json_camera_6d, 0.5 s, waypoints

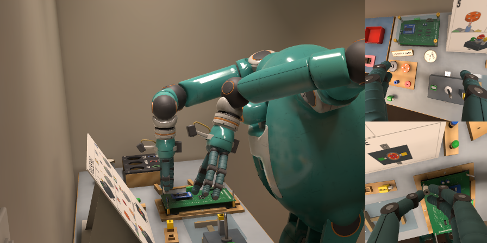R -46 186 1744, 2 97 25, 1 -25 97, 4, tips 0 -11 145, 12 12 146, -12 9 146. L 46 153 1336, -33 94 -13, -20 6 98, 126, tips 0 75 145, 12 -74 147, -12 -74 147. Base. Camera 600, -7 -98 -18
{"right": {"position": [-0.046, 0.186, 1.744], "rotation": [-1.000, 0.021, 0.012, 0.007, -0.253, 0.967], "gripper": 0.004, "thumb": [0.000, -0.011, 0.145], "index": [0.012, 0.012, 0.146], "middle": [-0.012, 0.009, 0.146]}, "left": {"position": [0.046, 0.153, 1.336], "rotation": [-0.925, -0.344, -0.162, -0.196, 0.064, 0.979], "gripper": 0.126, "thumb": [0.000, 0.075, 0.145], "index": [0.012, -0.074, 0.147], "middle": [-0.012, -0.074, 0.147]}, "base": [0.000, 0.000, 0.000]}

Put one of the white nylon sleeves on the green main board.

{"right": {"position": [-0.041, 0.192, 1.741], "rotation": [-1.000, 0.023, 0.005, -0.001, -0.257, 0.966], "gripper": 0.002, "thumb": [0.000, -0.010, 0.144], "index": [0.012, 0.010, 0.145], "middle": [-0.012, 0.009, 0.146]}, "left": {"position": [0.046, 0.153, 1.336], "rotation": [-0.925, -0.344, -0.162, -0.196, 0.064, 0.979], "gripper": 0.126, "thumb": [0.000, 0.075, 0.145], "index": [0.012, -0.074, 0.147], "middle": [-0.012, -0.074, 0.147]}, "base": [0.000, 0.000, 0.000]}
